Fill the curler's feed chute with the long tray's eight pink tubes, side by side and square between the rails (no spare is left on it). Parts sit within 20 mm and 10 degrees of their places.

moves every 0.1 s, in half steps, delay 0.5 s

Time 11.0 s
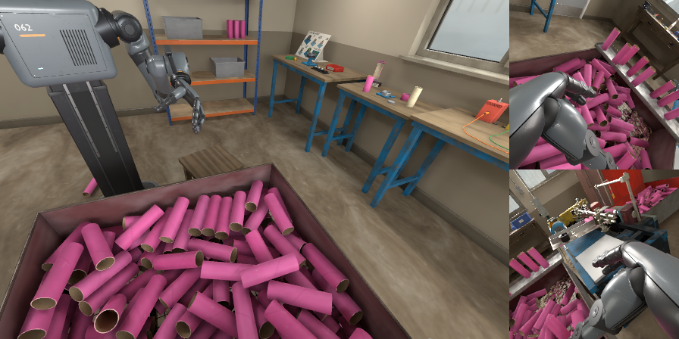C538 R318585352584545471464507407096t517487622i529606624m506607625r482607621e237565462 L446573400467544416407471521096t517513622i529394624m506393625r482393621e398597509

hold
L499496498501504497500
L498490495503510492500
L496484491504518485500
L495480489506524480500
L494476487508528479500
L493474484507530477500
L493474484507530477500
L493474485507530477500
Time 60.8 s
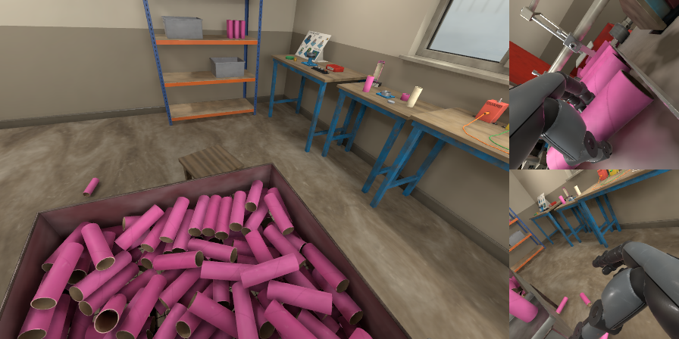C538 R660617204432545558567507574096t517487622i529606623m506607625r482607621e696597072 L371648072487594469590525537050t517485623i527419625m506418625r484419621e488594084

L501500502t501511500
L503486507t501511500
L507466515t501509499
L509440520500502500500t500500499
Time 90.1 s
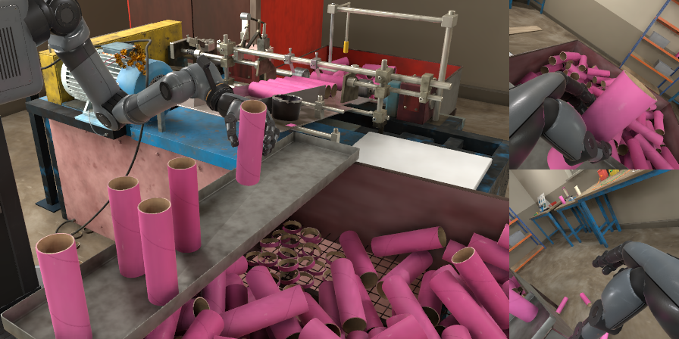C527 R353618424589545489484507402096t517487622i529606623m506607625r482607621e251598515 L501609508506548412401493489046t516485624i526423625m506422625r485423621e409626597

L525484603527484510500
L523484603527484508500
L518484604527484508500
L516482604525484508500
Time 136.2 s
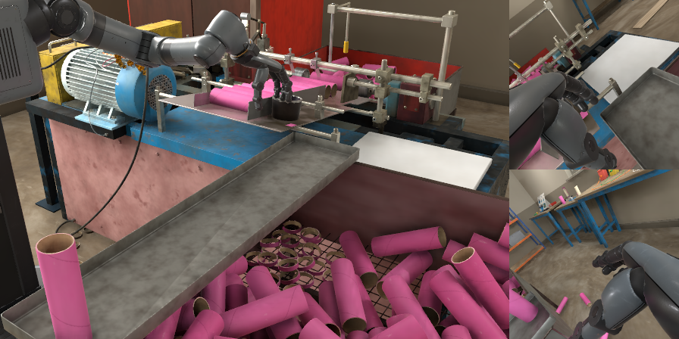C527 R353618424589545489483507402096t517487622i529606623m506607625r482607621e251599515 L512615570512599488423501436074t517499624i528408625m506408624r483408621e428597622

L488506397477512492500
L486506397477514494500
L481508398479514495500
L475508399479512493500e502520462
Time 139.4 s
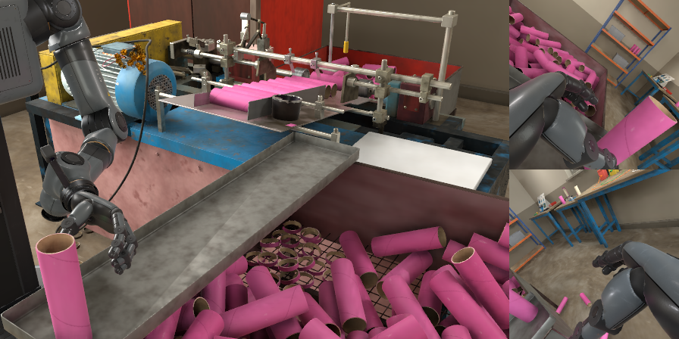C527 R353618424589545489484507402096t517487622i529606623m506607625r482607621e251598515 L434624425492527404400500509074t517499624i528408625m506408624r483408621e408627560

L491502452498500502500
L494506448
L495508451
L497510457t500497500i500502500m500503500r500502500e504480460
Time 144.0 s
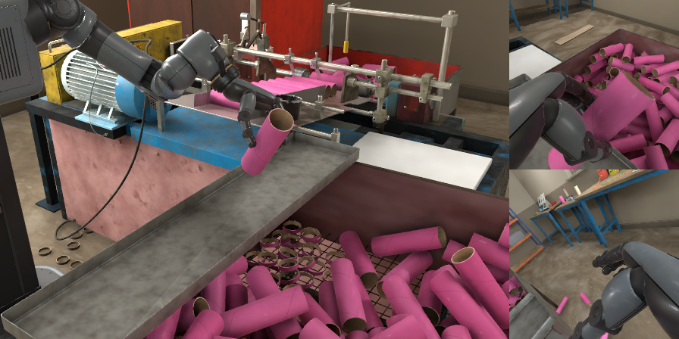C527 R353618424589545489484507402096t517487622i529606623m506607625r482607621e251599515 L508608504515582444409489461046t517484623i526422625m506421624r485422621e438605595

L502496606521486507500
L498494607521486505500
L490494606523486506500
L486494605523486508500
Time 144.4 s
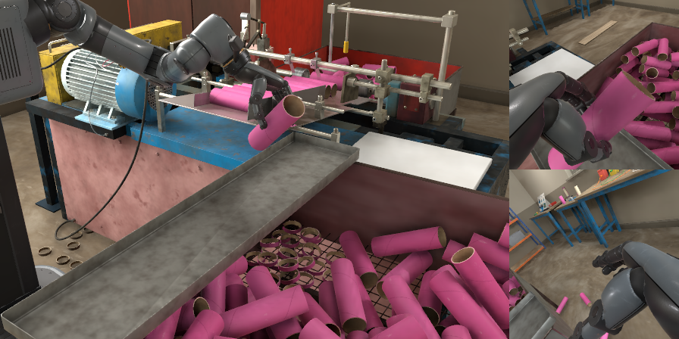C527 R353618424589545489484507402096t517487622i529606623m506607625r482607621e251598515 L512607528516589458414492450046t517484623i526422625m506421624r485422621e437599607

L482494604523486508500
L476496604523486508500e469480546
L470498603523486508500e465480545
L466498602523486508500
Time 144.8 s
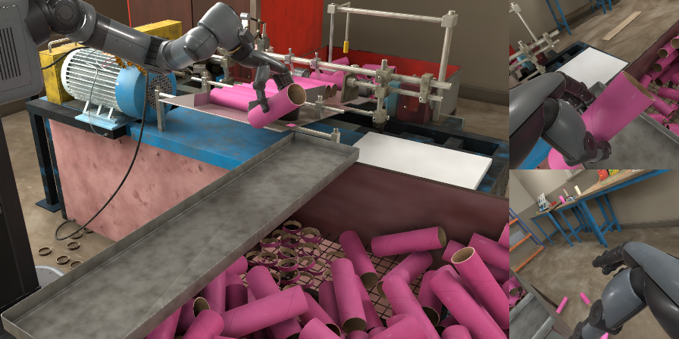C527 R354618424589545489484507402096t517487622i529606623m506607625r482607621e251599515 L513606552515595474419497441046t516484623i526422625m506421624r485422621e433595618

L462504599523486508500
L457512595523484508500
L451518592523484508500e448492538
L447522591525484508500
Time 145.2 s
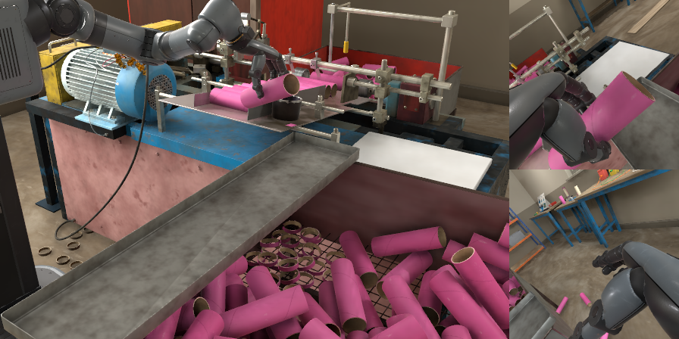C527 R354618424589545489484507402096t517487622i529606623m506607625r482607621e251598515 L508606575512599492426503433046t516484623i526422625m506421624r485422621e426592627

L442526588525484508500
L439528582523486508500
L438532575523486508500e441490527
L441534566523486508500e448486524
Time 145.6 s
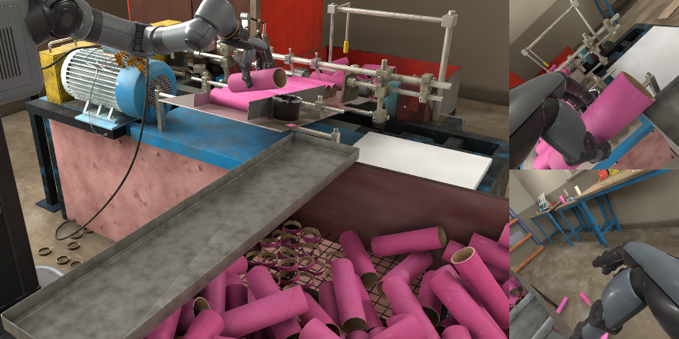C527 R353618424589545489484507402096t517487622i529606623m506607625r482607621e251598515 L500607597507599509433511427046t516484623i526422625m506421624r485422621e415590636

L454528550517488507500e461490516
L471520530510492504500
L486510514
L495504503502500502500
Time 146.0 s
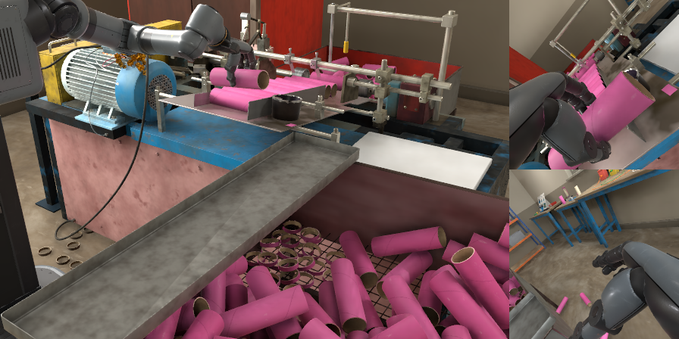C527 R353618424589545489484507402096t517487622i529606623m506607625r482607621e251599515 L487613616500596526440521423046t516484623i526422625m506421624r485422621e402589643

L500500500
Lt502484498i500507499
L500502500
L498516500500498498500
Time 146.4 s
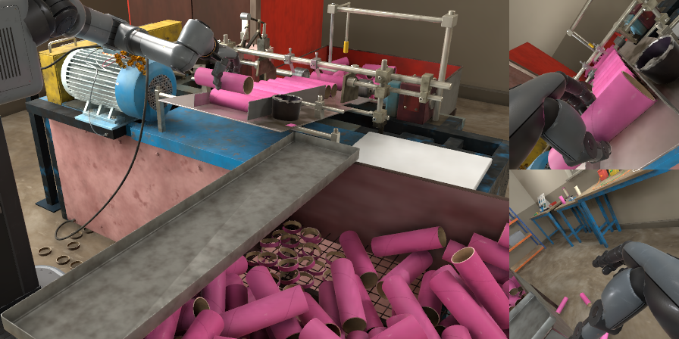C527 R353618424589545489484507402096t517487622i529606623m506607625r482607621e251599515 L478618626494593536445528421046t516484623i526422625m506421624r485422621e396588645

L496534499
L496550501
L498560502e496506497
L500556502e498504498
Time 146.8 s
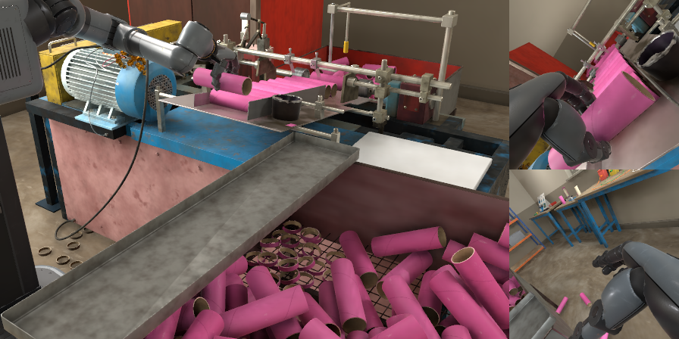C527 R353618424589545489484507402096t517487622i529606623m506607625r482607621e251599515 L478618626494593537445527421046t517484623i526422625m506421624r485422621e396588645

L500544500t500488498i500506499m500504499e498506498
L498530500t500496500i500502500m500502500r500501500e501506496
L498518500t500501500i500499500m500499500r500499500
L500508500t500501500r500498500
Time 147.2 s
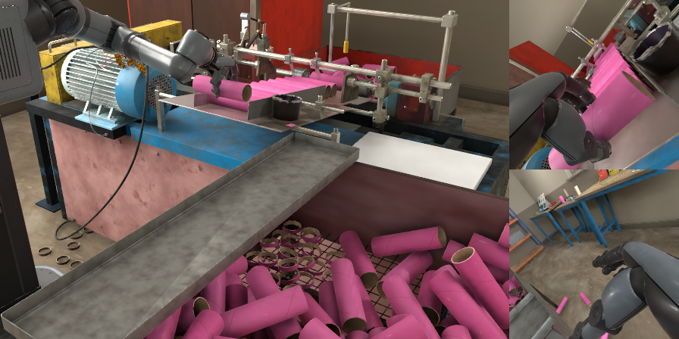C527 R353618424589545489484507402096t517487622i529606623m506607625r482607621e251599515 L477626626494593537446528421046t517484623i526422624m506421624r485422621e395589645

Lt500501500i500498500m500498500r500497500
Lt500502500i500497500m500497500r500497500
Lt500506500i501494500m500494500r499494500
Lt500507500r499494500
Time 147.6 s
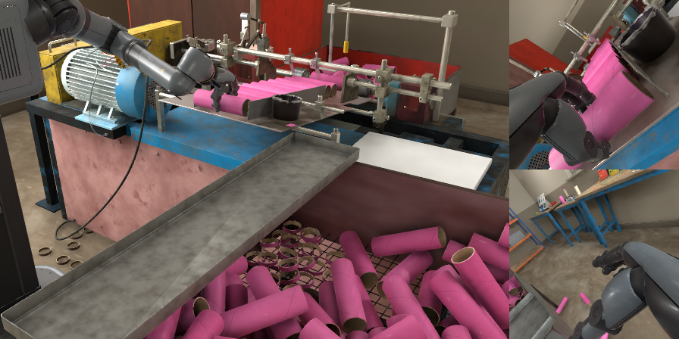C527 R353618424589545489484507402096t517487622i529606623m506607625r482607621e251598515 L477635626494593537446528421047t517485624i526421624m506421624r485422621e394590644

Lt500505500m500497500
Lt500502500
hold
hold
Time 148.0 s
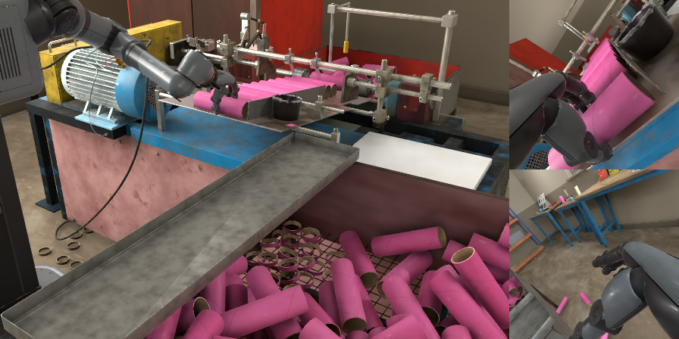C527 R353618424589545489484507402096t517487622i529606623m506607625r482607621e251598515 L477636626494593537446528421052t517487624i527418625m506418624r484419621e394591644

L501488494
L502472488
L505450483
L505432479500500498500t500501500i500499500m500498500r500499500
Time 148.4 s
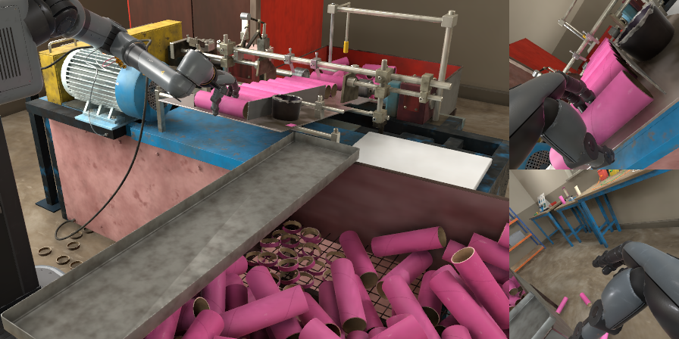C527 R353618424589545489484507402096t517487622i529606623m506607625r482607621e251598515 L477636626494593537446528421062t517493624i527414624m506414624r484414621e394591644

L511422479495502493500t500507500i501493500m500493500r499493500e514492500
L517420482490504488500t500512500i501488500m500487500r499488500e510492502
L524424486485506481500t500516499i501484500m500484500r499487500
L528428486482508475500t500514498i501487499m500486500r499488500
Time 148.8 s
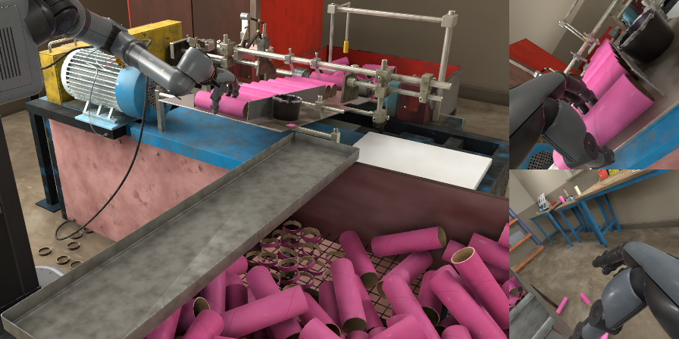C527 R353618424589545489484507402096t517487622i529606623m506607625r482607621e251598515 L478632625494593537446528421062t517493624i527414624m506414624r484414621e396590644

L532432489480508473500m500491500
L532432489478508472500i500497499r499494500e495512495
L532434489478510472500
L530440490480510473500
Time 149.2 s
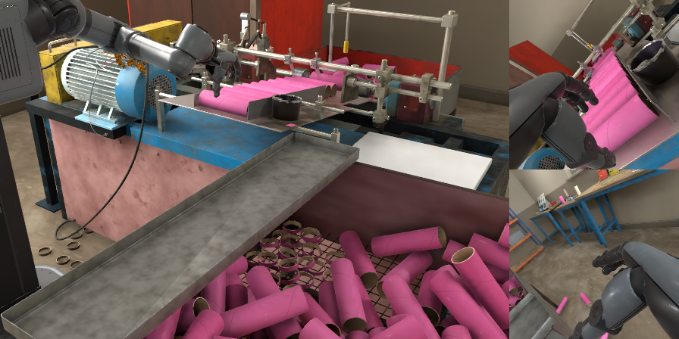C527 R353618424589545489484507402096t517487622i529606623m506607625r482607621e251599515 L481615620501595532446527420081t517502624i528405625m506405625r483405621e398590643

L523454493485506477500
L515468496490504484500
L509482497
L504494499498500498500
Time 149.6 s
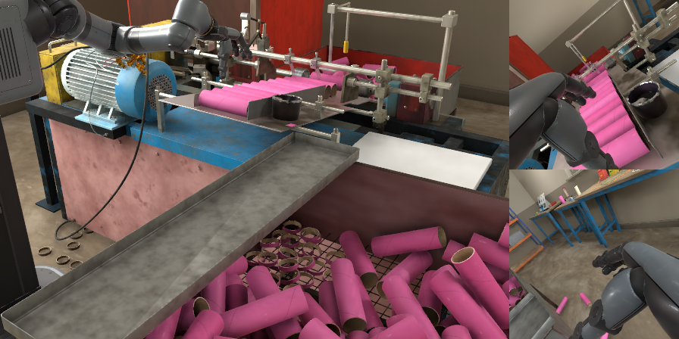C527 R353618424589545489484507402096t517487622i529606623m506607625r482607621e251598515 L488600617522596515446525420096t516513622i529394624m506393625r482394621e397593642

hold
hold
hold
hold
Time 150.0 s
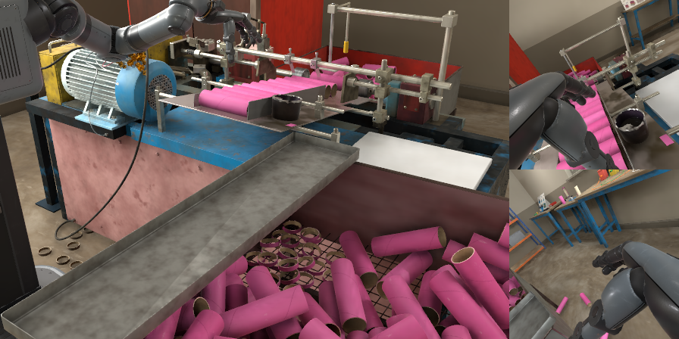C527 R353618424589545489484507402096t517487622i529606623m506607625r482607621e251598515 L493591615536593504446524420096t516513622i529394623m506393625r482393621e397596641

hold
hold
hold
hold
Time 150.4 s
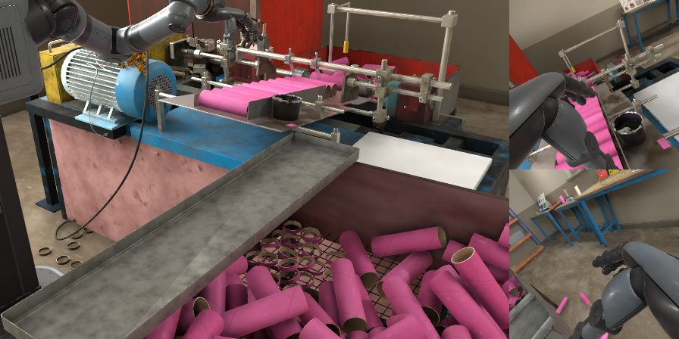C527 R353618424589545489484507402096t517487622i529606623m506607625r482607621e251598515 L494591615536593504446524419096t516513622i529394623m506393625r482393621e398596640

hold
hold
hold
hold
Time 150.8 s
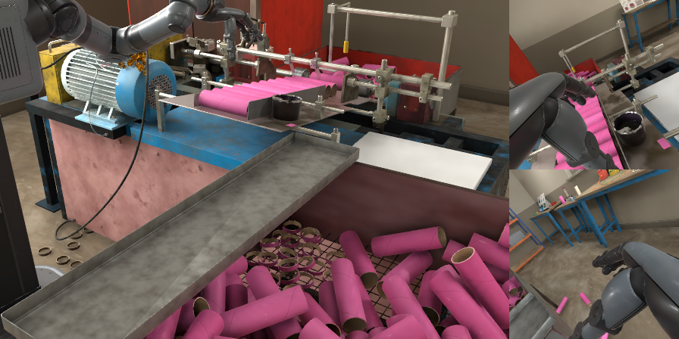C527 R353618424589545489484507402096t517487622i529606623m506607625r482607621e251598515 L493591615536593504446524419096t516513622i529394623m506393625r482393621e398596640

hold
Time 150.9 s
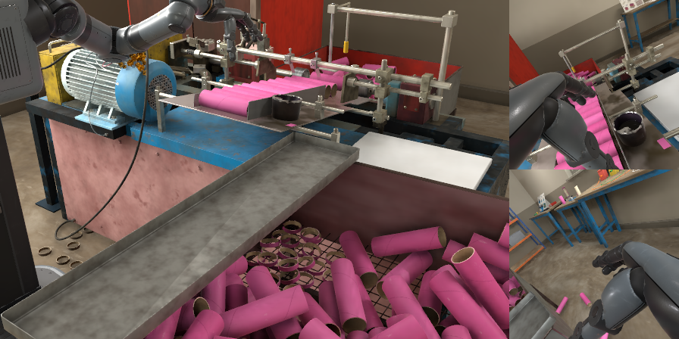C527 R353618424589545489484507402096t517487622i529606623m506607625r482607621e251598515 L493591615536593504446524419096t516513622i529394623m506393625r482393621e398596640

hold
hold
hold
hold
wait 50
done
